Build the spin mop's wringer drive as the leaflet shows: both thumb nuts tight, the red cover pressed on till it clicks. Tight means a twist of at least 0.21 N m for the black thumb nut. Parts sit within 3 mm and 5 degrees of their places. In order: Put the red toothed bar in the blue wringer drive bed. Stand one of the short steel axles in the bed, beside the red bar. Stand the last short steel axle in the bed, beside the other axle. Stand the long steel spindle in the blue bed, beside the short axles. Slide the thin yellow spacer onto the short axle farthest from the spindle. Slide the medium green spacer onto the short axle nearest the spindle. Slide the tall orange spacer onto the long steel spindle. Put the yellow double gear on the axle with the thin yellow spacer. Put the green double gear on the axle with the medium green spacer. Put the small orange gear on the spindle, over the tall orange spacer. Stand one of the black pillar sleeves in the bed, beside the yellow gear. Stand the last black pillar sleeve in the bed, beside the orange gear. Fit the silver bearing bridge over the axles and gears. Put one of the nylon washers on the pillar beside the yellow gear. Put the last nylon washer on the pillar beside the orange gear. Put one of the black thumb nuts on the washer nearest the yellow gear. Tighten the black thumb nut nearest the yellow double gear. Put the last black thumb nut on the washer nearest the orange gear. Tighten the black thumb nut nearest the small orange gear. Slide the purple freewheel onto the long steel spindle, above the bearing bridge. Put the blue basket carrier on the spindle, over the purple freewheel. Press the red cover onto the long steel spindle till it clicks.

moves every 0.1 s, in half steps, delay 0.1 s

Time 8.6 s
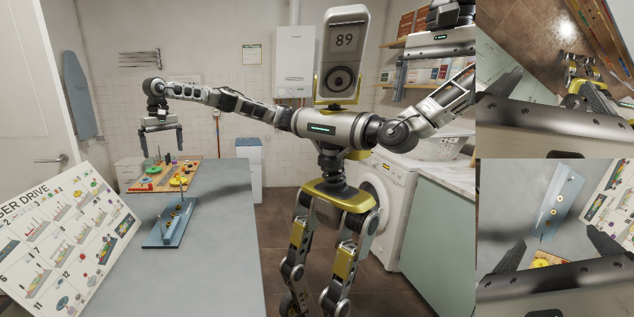C517 R434555437500600500422500437110e488515489 L599511369500600500441500581110e659485389

B510501581
B510500578
L500500500 B509500574
B508501570
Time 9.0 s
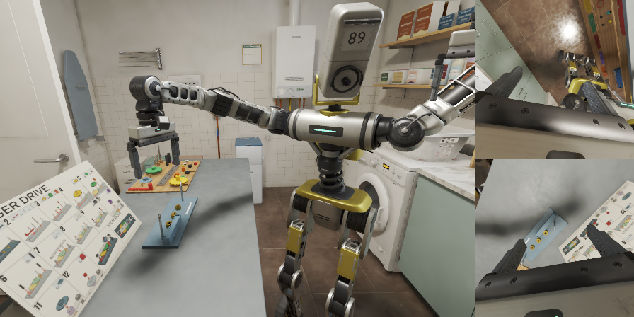C517 R444555397500600500440500420110e483515459 L619511369500600500424500564110e673485404

B508501565
B507501560
R498500501 B506500553
L498500501 B505500546
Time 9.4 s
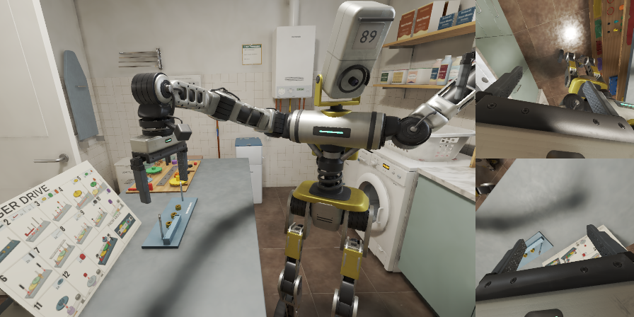C517 R458555367500600500456500410110e485515435 L636511374500600500413500549110e682485419

B505500538
B504500531
L499500498 B503500523
R498500501 B502500514
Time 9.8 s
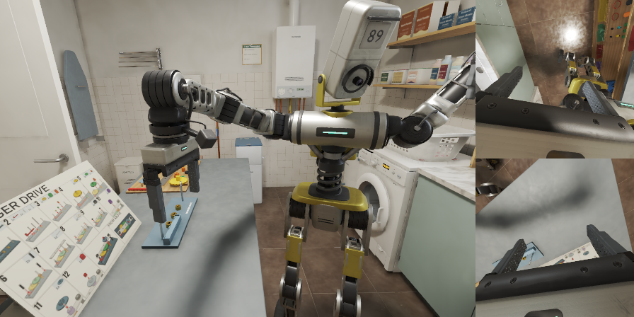C517 R468555352500600500466500406110e488515421 L644511377500600500408500539110e686485428

R497500502 L497500499
R497500502
hold
hold
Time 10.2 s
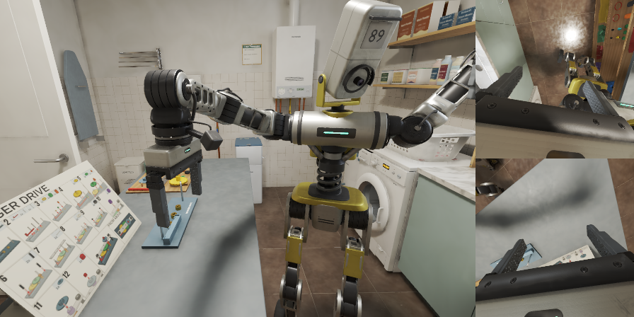C517 R469555350500600500467500406110e489515418 L645511378500600500407500538110e687485430

hold
hold
hold
Re494514499
hold
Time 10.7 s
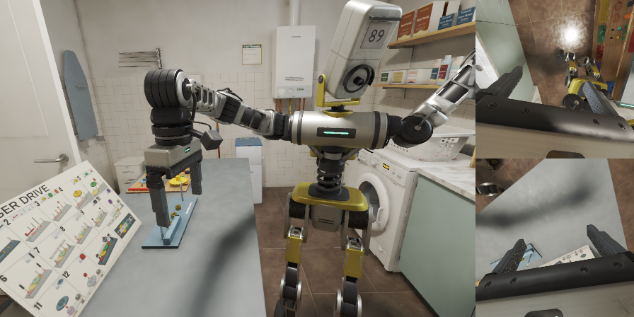C517 R469555350500600500467500405110e489515418 L645511378500600500407500538110e687485430

Re495520496
hold
Re497518495
hold
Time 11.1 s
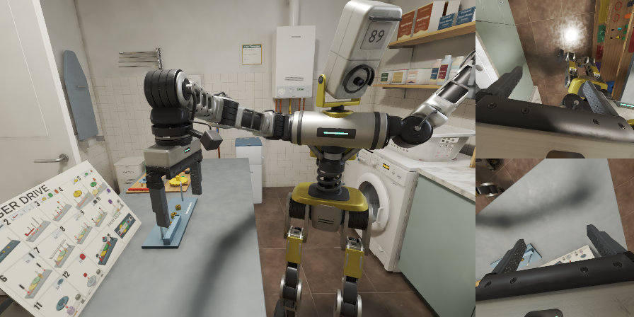C517 R469555350500600500467500406110e487518417 L645511378500600500407500538110e687485430

hold
hold
R496504505500504500460
R476528525499524498460
R452552550499546498460
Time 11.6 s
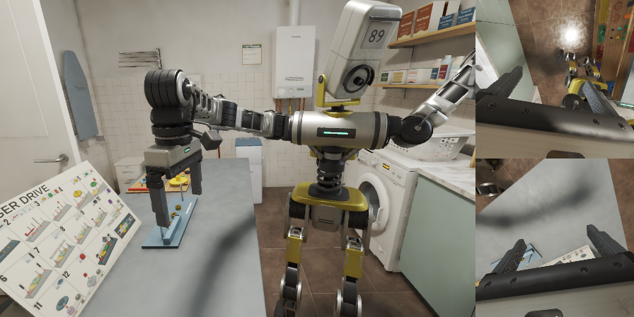C517 R469555350500600500466500406108e487520418 L645511378500600500407500538110e687485430

R438556569498558497460
R435548576498560497463
R437540579498560497500
R438534581499560498500
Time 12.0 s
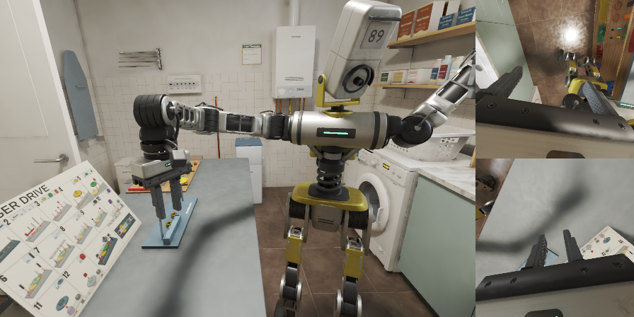C517 R457566364501600498433500426031e471526433 L645511378500600500407500538110e687485430

R438530585499560498500
R440526587497560499500
R441522589496560498500
R441520589496558498500
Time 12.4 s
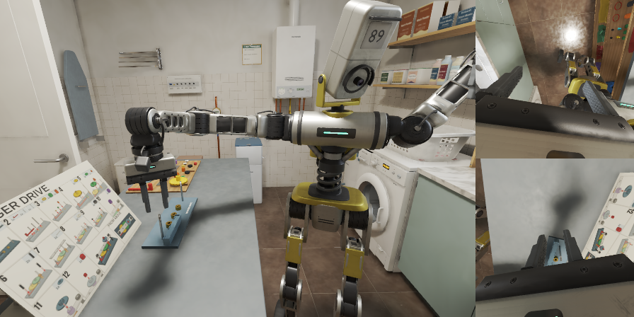C517 R444573382501600496407499462031e462531452 L645511378500600500407500538110e687485430

R442520590497558499500
R444518591500560500500
R446514592499560498500
R446514592497558499500
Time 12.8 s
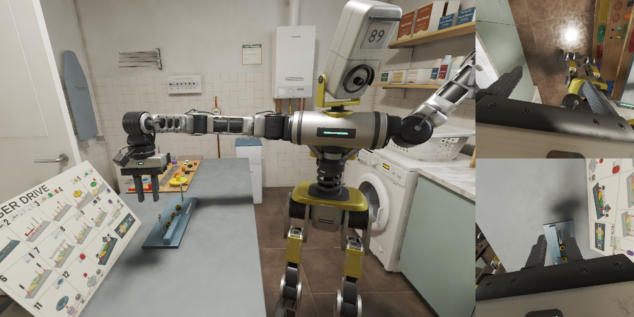C517 R432577401499600494400500506031e459534470 L645511378500600500407500538110e687485430

R445514595498558501500
R446512597498560501500
R450510596497560502500
R452510598498558504500
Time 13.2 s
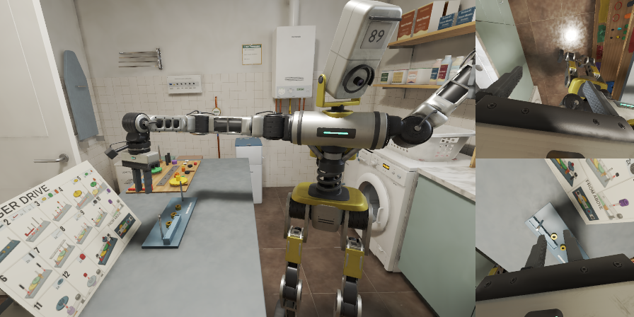C517 R420580422496600493413500548031e460537485 L645511378500600500407500538110e687485430

R453510600499558503500
R453510600498560501500
R454510599498560501500
R457510602499558503500
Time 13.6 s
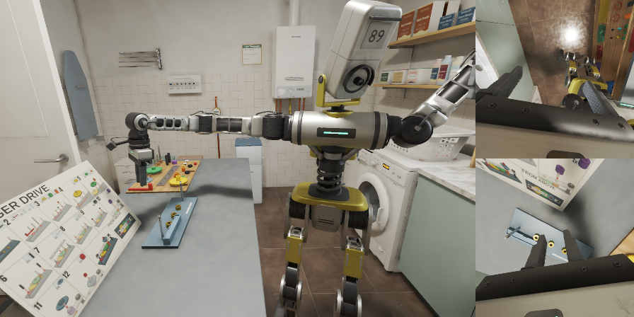C517 R410582443492599493442500581031e464540498 L645511378500600500407500538110e687485430

R459512603499558503500
R459512603499560503500
R462514603502560503500
R465514604502558503500e513506520
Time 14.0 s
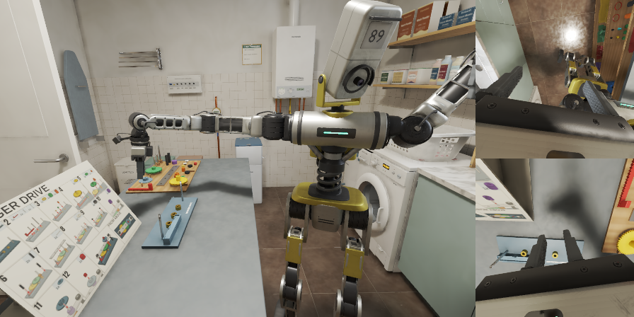C517 R401584465488599497483501599031e467541505 L645511378500600500407500538110e687485430

R468516604500558504500e510508515
R469520606500560504500e507510510
R472528604501558502500e503500505
R475534602501558502500e501498497
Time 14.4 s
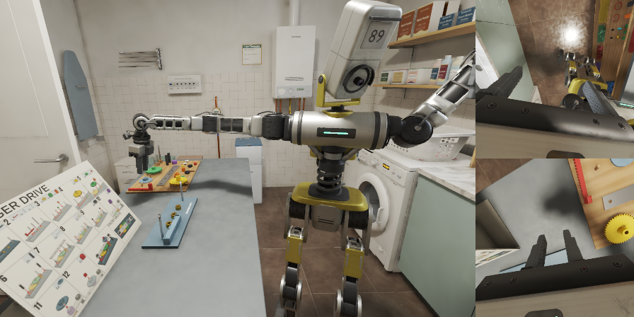C517 R394588488486599504527500596031e469542509 L645511378500600500407500538110e687485430

R479546597502556503500e495502492
R483558585502550503500
R489566560501530502500
R494564535
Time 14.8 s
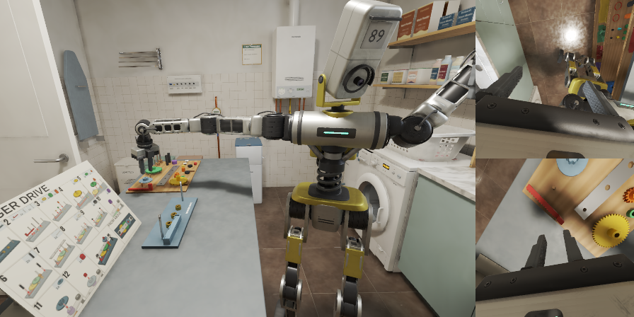C517 R389598509487599510564500577031e468542507 L645511378500600500407500538110e687485430

R498540516
hold
hold
hold
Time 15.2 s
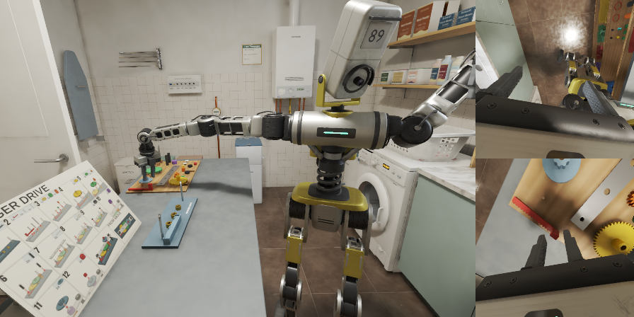C517 R389607513488599511567500574031e467543504 L645511378500600500407500538110e687485430

R524504494
R549502487
R559496488e553508578
R564496485e550508566
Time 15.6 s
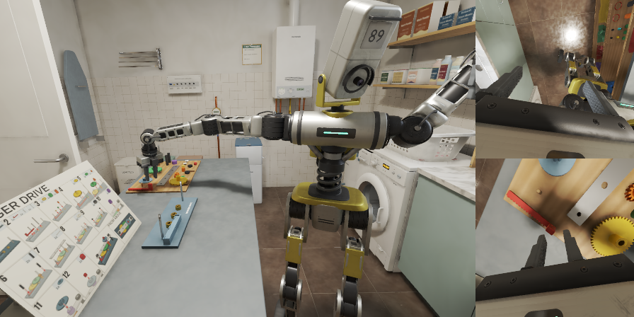C517 R393607512487599511567500574031e472543513 L645511378500600500407500538110e687485430

R577500479e556504564
R575500480e555500555
R546498489
R515500497
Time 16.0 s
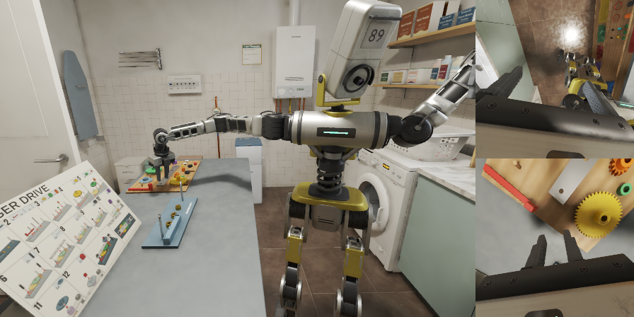C517 R408606508487598511567501575031e483544526 L645511378500600500407500538110e687484430

hold
R499502498
hold
hold
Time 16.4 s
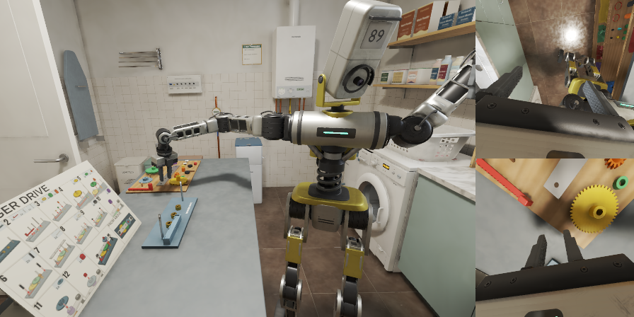C517 R410606508487599511567500574031e484544527 L645511378500600500407500538110e687485430

B499500505
B498500515
B497500529
R501500497 B496500542
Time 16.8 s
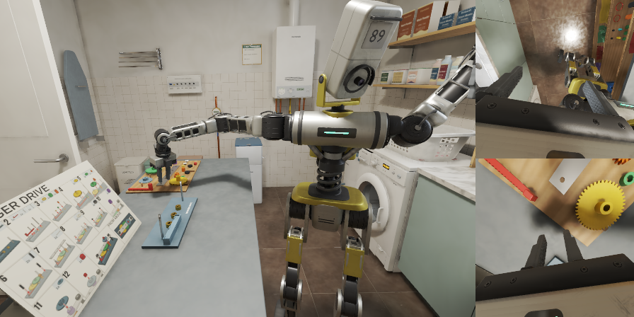C517 R409607503487599510565500576031e483544525 L648511380500600500406500535110e687485432

B495500553
L501500502 B493499562
R500500500 B492499569
B492500573
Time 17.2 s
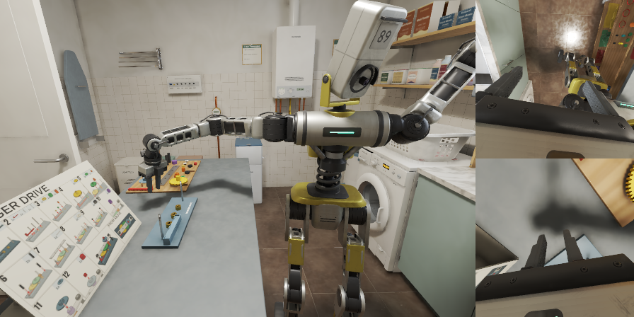C517 R406607474486599508551500586031e475544511 L662511393500600500402500519110e692485449

R499500498 B492500576
R501498497501500502500 L502500499 B492499576
R500500500 B492499574
B493499569
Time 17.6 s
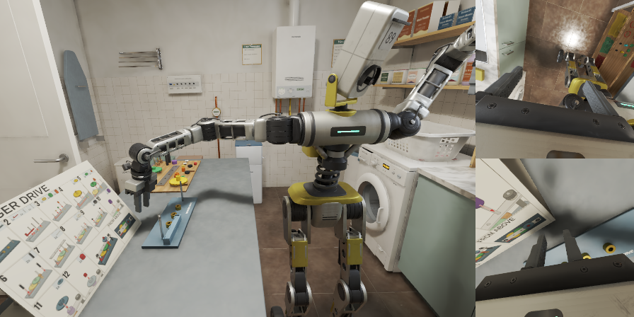C517 R409606436484599505530500595031e468544487 L676511415500600500400500496110e693485476

B494500562
B495500552
B496500541
R499500503 B497500530
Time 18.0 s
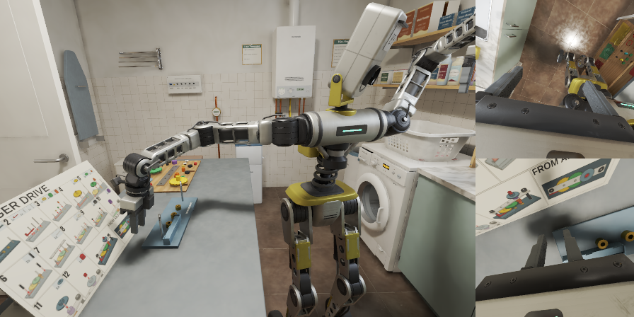C517 R417606407483598502513500599031e467544466 L684511433500600500402500479110e690485497

L499500498 B498500517
R498500504 B496500502
L499500498 B488500485
B475501468
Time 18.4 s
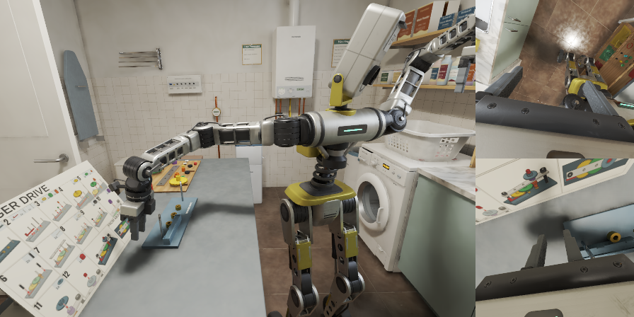C517 R419607403483598502509500600031e467544461 L685511437500600500403500475110e688485504

R497500507 L498498504 B461502453
L498498504 B451502441
R499498506 B446503434
B445503433
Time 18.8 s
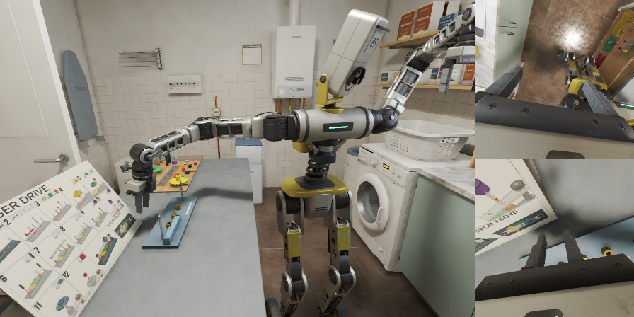C517 R407607447483598504524500597031e464544492 L675511441500600500401500490110e688484505

R502498499500502500500 B448503437
B456503445
R501500497 B466502458
R501500494 B480501474
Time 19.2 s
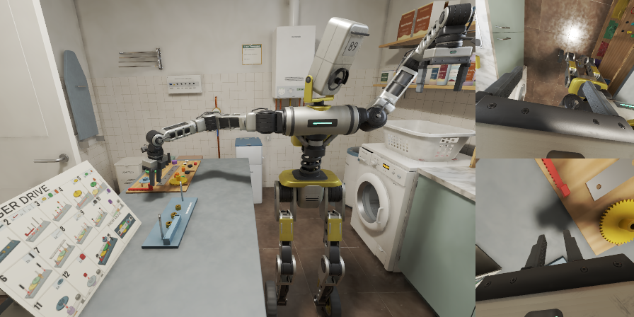C517 R402606501484599507542500591031e466544537 L665511447500600500400500508110e689484508

B493500491
R500500493502498499500 L501502497
R500500493
hold
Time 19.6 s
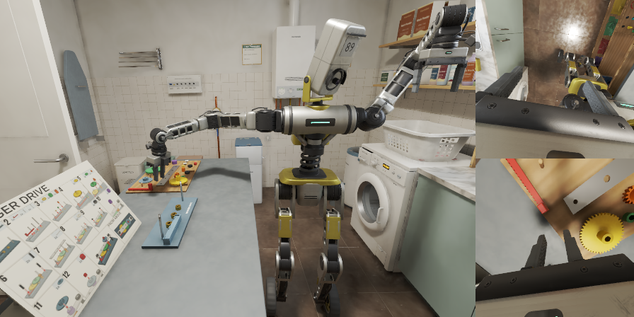C517 R402606508485599507544500590031e468544548 L664511448500600500401500511110e689485509

hold
L500500500
hold
hold
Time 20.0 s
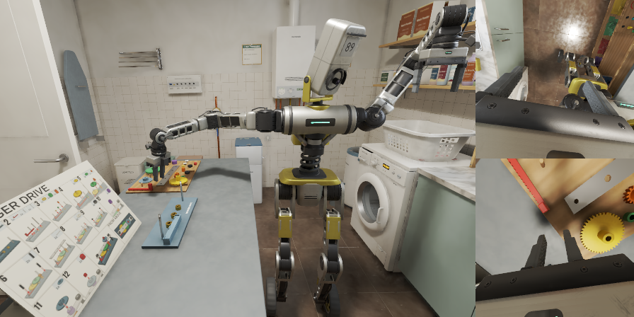C517 R402606509485599508544500590031e468544547 L664511448500600500401500511110e689485509

hold
R493500500499468498500
R486500500497438495500
R482500502498426494500e496508493
R482500502500424493500
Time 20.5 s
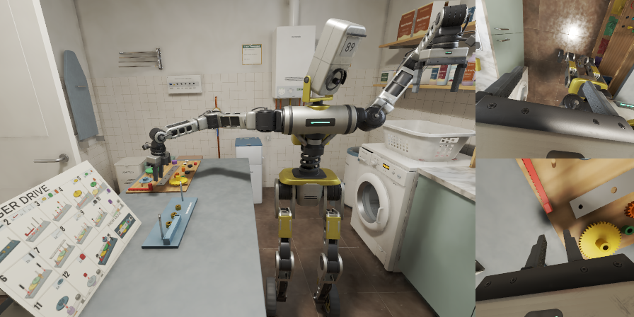C517 R401606509486599503523500597031e468544547 L664511448500600500401500511110e689485509

R484500501501424494500
R485500503501424494500
R483500504501424494500e488504477
R483502504504424495500e483506470
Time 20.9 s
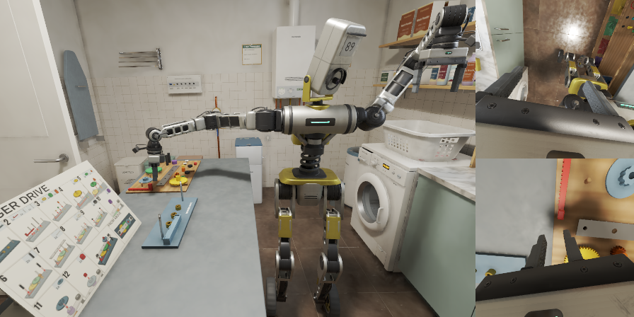C517 R397606509490599497468500595031e466544544 L664511448500600500401500511110e690484509

R483500504504424495500e484502468
R483500504504424495500e484498465
R484500508507424496500e485498462
R483500506506424498500e482498461
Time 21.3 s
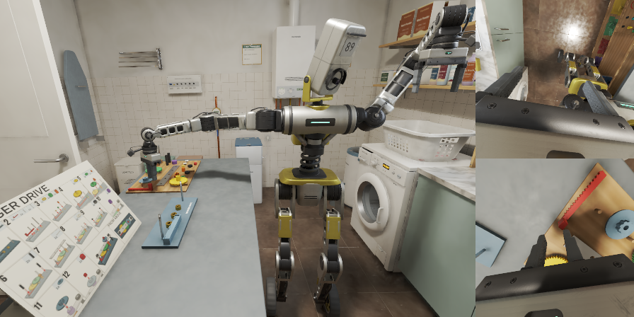C517 R394607510497600495422501563031e463545537 L664511448500600500401500511110e689485509

R482500505506426498500
R483500506506432498500
R488498503504458500500
R495500503501484502500
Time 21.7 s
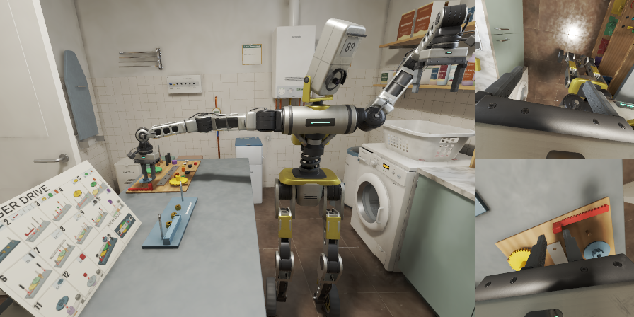C517 R390606512500600499401500514031e459544529 L664511448500600500401500511110e689485509

hold
R500500500
hold
hold
